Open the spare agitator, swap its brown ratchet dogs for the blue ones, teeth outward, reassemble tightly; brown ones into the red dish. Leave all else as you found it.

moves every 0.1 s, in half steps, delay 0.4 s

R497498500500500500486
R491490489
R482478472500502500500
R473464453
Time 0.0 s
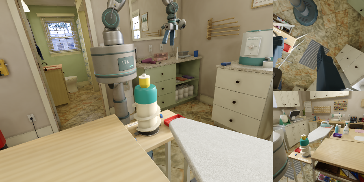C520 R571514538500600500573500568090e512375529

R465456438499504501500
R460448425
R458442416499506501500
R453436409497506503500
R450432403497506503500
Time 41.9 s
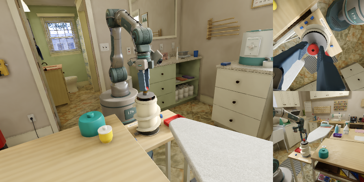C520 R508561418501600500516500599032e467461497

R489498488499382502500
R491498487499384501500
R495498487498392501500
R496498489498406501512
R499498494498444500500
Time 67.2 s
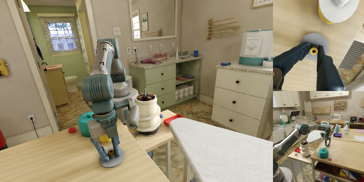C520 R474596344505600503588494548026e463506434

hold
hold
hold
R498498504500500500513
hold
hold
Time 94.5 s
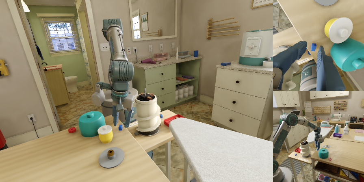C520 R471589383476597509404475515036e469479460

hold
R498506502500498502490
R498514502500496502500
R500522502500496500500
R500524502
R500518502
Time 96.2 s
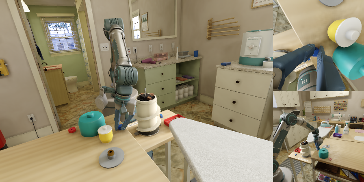C520 R471594382474597504404474512012e470480458

R527440537499528492500
R540436550498540488500
R549436558496548484500
R556440566492554484500
R559444568491558484500
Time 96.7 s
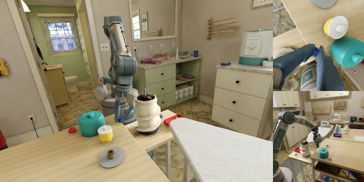C520 R474582386478597505405477523012e469475465

R559452567492558486500
R555462562491554487500
R548476553491546490500
R539486543494536492500
R523498525496520495500
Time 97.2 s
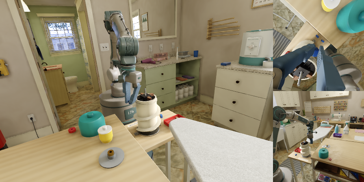C520 R490566404495600504429494570012e467466483

R508504510
R499504502
hold
hold
hold
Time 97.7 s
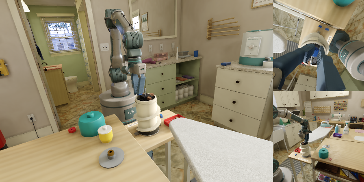C520 R497565411500600500446500584012e466462493

hold
R501506503
R501514503
R499518502
R499518502
R499514502
R501508503
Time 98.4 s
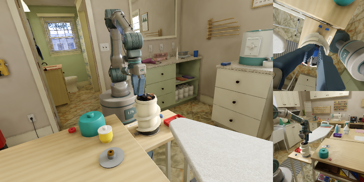C520 R497566411500600500446500584012e467463492

R500502504500506500500
R498500506500510500500
R498498508505514503500
R498496508510514506500
R499496506518510510500
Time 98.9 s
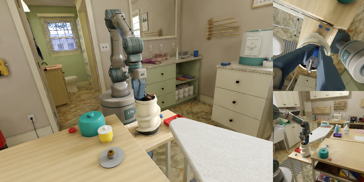C520 R497571411500600500447500585012e467463491

R500496504523508512500
R501498503527506513500
R499500502525502512500
R498500504518500508500
R498498504509500504500
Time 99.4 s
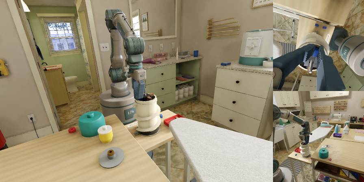C520 R496570412495599510456489589012e470466485

R500498504504500502500
R501498503
hold
hold
R501498503500500500510
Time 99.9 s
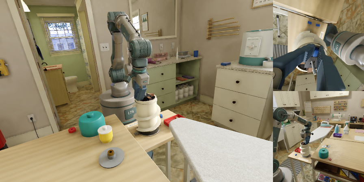C520 R496571412488596526459471587012e473470476

R501498503500500500509
hold
R499498502
hold
R499496502
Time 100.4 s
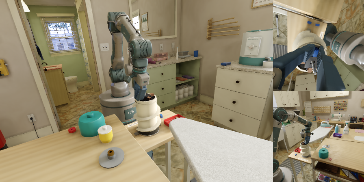C520 R497571412487595527459470586017e473470476

R499490502
R499472502
R502454505
R511442510498500499500
R524440515
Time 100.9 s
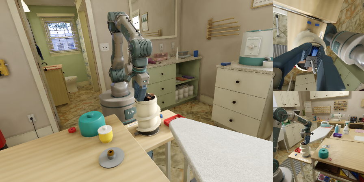C520 R496570412487596527459470586021e473470476

R538450522498498499500
R547466526498496499500
R551488528498496499500
R551506527498496499500
R546524525498498499500
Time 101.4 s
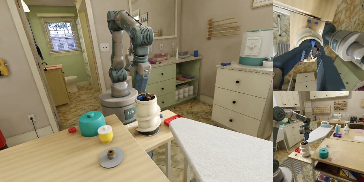C520 R501557415488596525459472587021e473467482

R537536521498498499500
R524538514
R512534511499500497500
R504520506
hold
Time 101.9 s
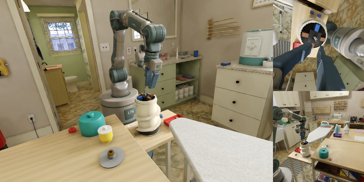C520 R514560421487596523456473586021e477467484

hold
hold
hold
R500506500500502500500
R500514500
R500524500500502500500
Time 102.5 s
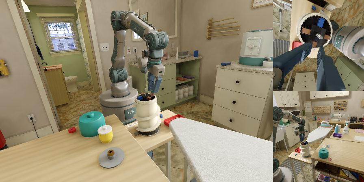C520 R515565422488597523456474586021e478468483

R500526500
R500518500
R500508500500500500486
hold
hold
hold
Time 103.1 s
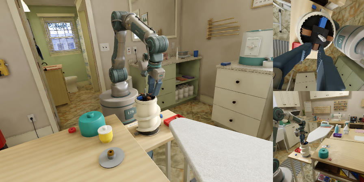C520 R516570421488597523457474586021e479469481

hold
hold
hold
hold
R499486502
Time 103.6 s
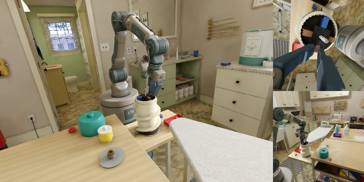C520 R516571421488597524457474586012e479469481

R499474502
R499462502
R503458504500502500500
R518472504500516500500
R535492506500530500500
R551514507502544501500
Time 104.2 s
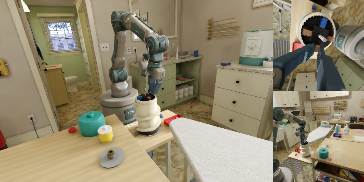C520 R516567421489597523457474586012e478468482

R562532510502554501500
R570550508502562499500
R574566507502570498500
R576580506502574498500
R575588506502576498500
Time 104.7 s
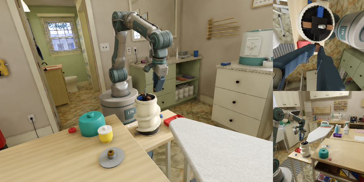C520 R526567422495596527486473595012e482470480

R573592504501576496500
R571592503500574496500
R564588502500568496500
R557582501499560496500
R545570500499548496500
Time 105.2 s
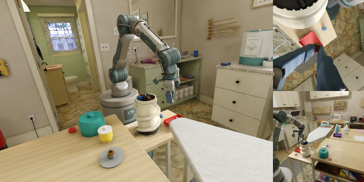C520 R546589423514595527548470582012e490477472

R534554499500538497500
R519528501499522497500
hold
hold
hold
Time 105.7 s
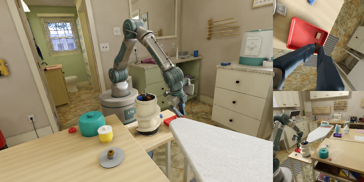C520 R561610423528595517583468546012e498484468

hold
hold
hold
R497498501
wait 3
R498508504
R495520504
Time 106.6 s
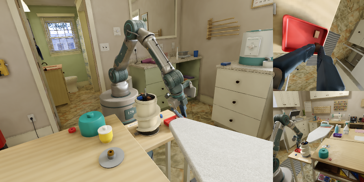C520 R561610423528595516583467546012e499484467

R496532503
R499536502
R499528502
R499516502
hold
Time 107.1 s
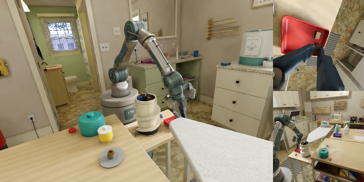C520 R561615424528595516583467546012e500486466

hold
R499498502
hold
hold
hold
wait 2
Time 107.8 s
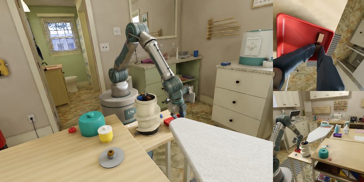C520 R561619424528595516583468546012e501488464

hold
hold
R499498502500500500510
R499498502500500500509
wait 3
R500494500
R500488500
R499474502
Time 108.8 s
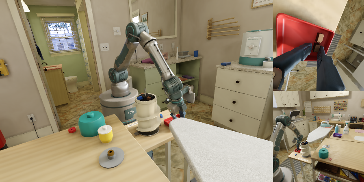C520 R561619424528595516583468546021e501488464

R496460507500502500515
R480452523498510504500
R463452539497520505500
R446456553496528507500
R436464559497532507500
R431474557497532507500
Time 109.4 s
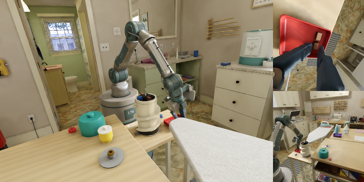C520 R560613424528595515584468544021e498483469

R429486551500530506500
R433500539501524502500
R442514526502516500500
R466530511500508500500
R490538503
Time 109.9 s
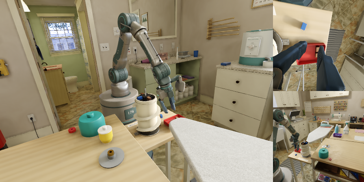C520 R543604439525597504595474518036e486469485

R500540502
R500534502
R498518502500500500500
R498504502
hold
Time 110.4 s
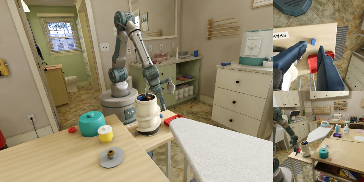C520 R535611442526597503596474511036e485470483

hold
hold
R500506502500502500490
R500514502
R498522502
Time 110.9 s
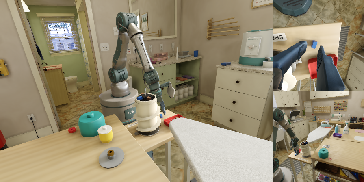C520 R535614443526597503596474511036e487471481

R498524502
R496516502
R496508502500502500482
hold
hold
hold
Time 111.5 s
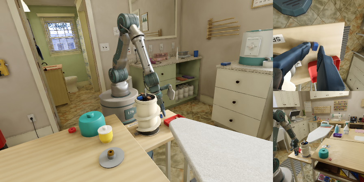C520 R535619443526597503596474510026e489474477

hold
hold
R500488502
R498474502
R498452502
R498434502500498500500
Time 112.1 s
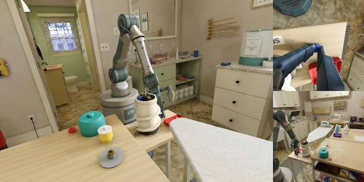C520 R534620443526597502596474509012e490474477

R497418508500488504500
R495410512499474510500
R487408504496456514500
R479408492495440513500
R473410478496426513500
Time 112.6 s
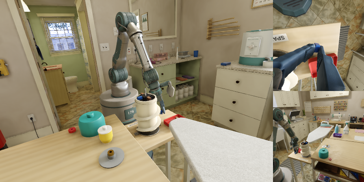C520 R534609443525597503596474511012e483468486

R470412468495416511500
R467418461494408510500
R465424457491404508500
R466436453489404506500
R467446452491406505500
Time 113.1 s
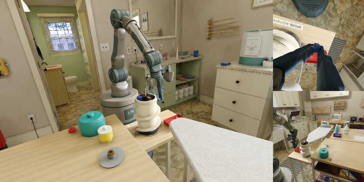C520 R529582440510599508575487565012e475463496

R469458453492414503500
R471470456492422501500
R474482462494436500500
R480492471496450499500
R489500485496472499500
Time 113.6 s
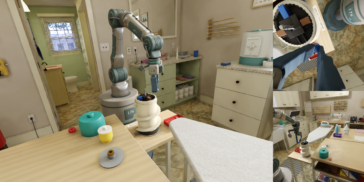C520 R520566427501600504500496600012e472462497

R497504497
hold
hold
hold
R499498502
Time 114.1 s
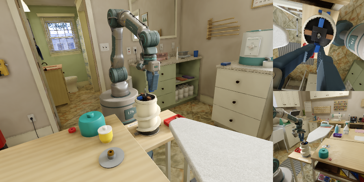C520 R516565420500600500463500593012e471462496

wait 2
R499508502
R499516502
R499520502
R499518502
R499514502
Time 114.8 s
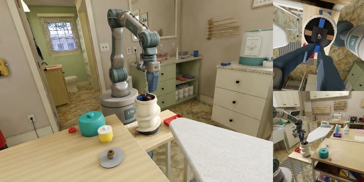C520 R516566421500600500463500593012e471462495

R499508502500498500500
R496502505500494500500
R495500507502490501500
R496498505505488504500
R498496504510488507500
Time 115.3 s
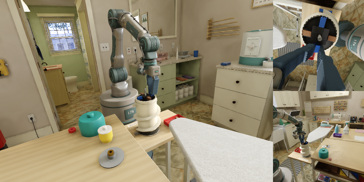C520 R516571420500600500463500593012e472463494

R498496504518490508500
R498498504523494512500
R499498502525498513500
R499498502523498512500
R499500502518498509500
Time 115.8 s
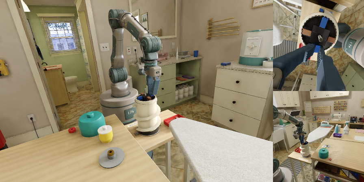C520 R515571421496600508454491588012e474464490

R498500504511500506500
hold
R499498502
R499498502500500500500
hold
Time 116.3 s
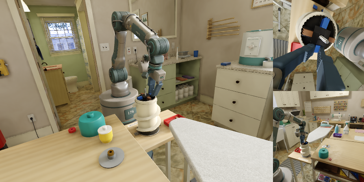C520 R515571421486596525454471584012e480470480

R499498502500500500510
R501498503500500500509
hold
hold
hold
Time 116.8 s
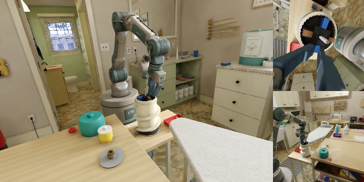C520 R515571421486596526454470584017e480470480

R500498500
R499490502
R499474502
R499460506500504500500
R501456519498524499500
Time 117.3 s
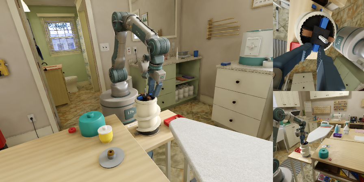C520 R515570421486596526454471584021e480470480

R502460530497550501500
R494468537497574501500
R487478536496590499500
R477490529496602499500
R468500519498608500500
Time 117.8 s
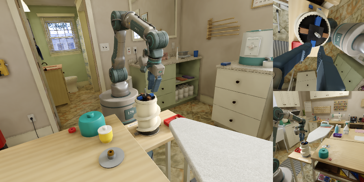C520 R516562425491596527471471591021e477467485

R467510501498606500500
R470518487498598501500
R475524476498582501500
R481522473500564500500
R490512483500536500500
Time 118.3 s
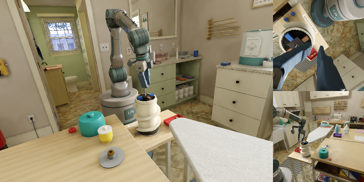C520 R509560430515597521556474579021e466461497

hold
hold
hold
hold
hold
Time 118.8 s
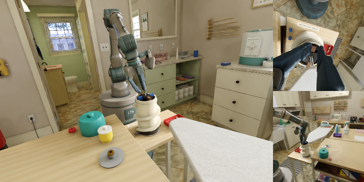C520 R505565425523596512586474543021e464461498

hold
R500498504
hold
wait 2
R499506502
R498514504
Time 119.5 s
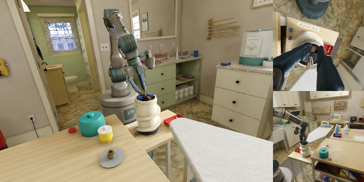C520 R505565425523597512586474544021e463461498

R498522504
R498526504
R497520501
R497508501498500499486
hold
hold
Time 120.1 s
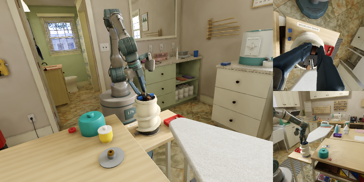C520 R505570425523597512586474544021e464461496

hold
hold
hold
R499488502
R499474502
